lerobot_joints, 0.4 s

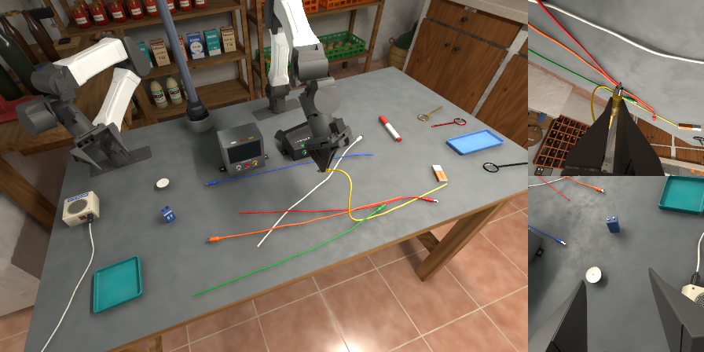R joints -49 -58 148 77 46 112, 234 -275 147, 63 33 -70, 43 -90 -4, 75. L joints 14 15 98 35 105 34, 489 212 95, 56 13 -82, -38 92 -12, 10. Camera 873 -115 599, -63 26 -73, 44 90 -6
{"right_j1.pos": -48.9, "right_j2.pos": -58.0, "right_j3.pos": 147.6, "right_j4.pos": 77.0, "right_j5.pos": 46.1, "right_j6.pos": 112.0, "right_grip.pos": 100, "left_j1.pos": 14.4, "left_j2.pos": 14.9, "left_j3.pos": 97.5, "left_j4.pos": 35.3, "left_j5.pos": 105.2, "left_j6.pos": 34.4, "left_grip.pos": 13}

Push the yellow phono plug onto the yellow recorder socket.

{"right_j1.pos": -48.9, "right_j2.pos": -58.0, "right_j3.pos": 147.6, "right_j4.pos": 77.0, "right_j5.pos": 46.1, "right_j6.pos": 112.0, "right_grip.pos": 100, "left_j1.pos": 11.7, "left_j2.pos": 26.0, "left_j3.pos": 82.4, "left_j4.pos": 59.5, "left_j5.pos": 107.7, "left_j6.pos": 19.0, "left_grip.pos": 0}
